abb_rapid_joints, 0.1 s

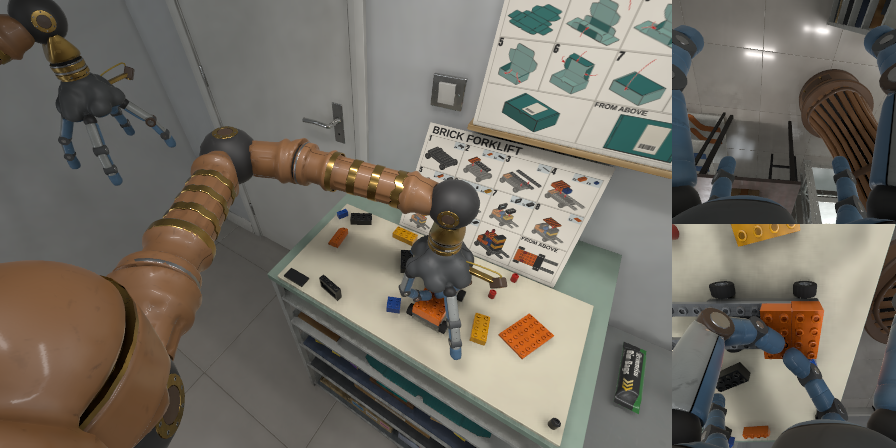R joints 12 87 97 118 96 86 -32, 276 -716 75, 0 0 -100, 15 99 0, 6, tips 0 -13 162, 132 0 168, 0 13 161, -132 0 169. L joints 3 104 -85 64 -80 101 -28, 745 -120 335, 0 0 -100, 0 -100 0, 195, tips 0 110 179, 110 0 179, 0 -110 179, -110 0 179. Torso joints 306. Base. Camera -73 -448 748, 69 -14 -71, -29 -95 -9
T_ROB_R: MoveAbsJ [12.3,87.4,96.7,118.3,95.8,85.7,-32.3], vmax, fine, tool0;
T_ROB_R: g_MoveTo 6.3;
T_ROB_R: Set_thumb [0.0,-13.1,161.6];
T_ROB_R: Set_index [132.2,0.0,168.2];
T_ROB_R: Set_middle [-0.2,12.8,160.7];
T_ROB_R: Set_ring [-131.6,0.0,168.5];
T_ROB_L: MoveAbsJ [2.9,104.0,-84.5,63.5,-79.9,100.9,-27.7], vmax, fine, tool0;
T_ROB_L: g_MoveTo 195.4;
T_ROB_L: Set_thumb [0.0,109.8,178.8];
T_ROB_L: Set_index [109.8,0.0,178.8];
T_ROB_L: Set_middle [0.0,-109.8,178.8];
T_ROB_L: Set_ring [-109.9,0.0,178.8];
Set_torso [305.9];
Set_base [0.0,0.0,0.0];

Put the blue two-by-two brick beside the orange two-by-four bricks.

T_ROB_R: MoveAbsJ [12.3,87.5,96.5,118.2,95.5,85.8,-32.3], vmax, fine, tool0;
T_ROB_R: g_MoveTo 7.5;
T_ROB_R: Set_thumb [0.0,-14.2,161.9];
T_ROB_R: Set_index [135.2,0.0,166.2];
T_ROB_R: Set_middle [-0.2,13.8,161.7];
T_ROB_R: Set_ring [-135.6,0.0,166.5];
T_ROB_L: MoveAbsJ [2.9,104.0,-84.6,63.5,-79.9,100.9,-27.7], vmax, fine, tool0;
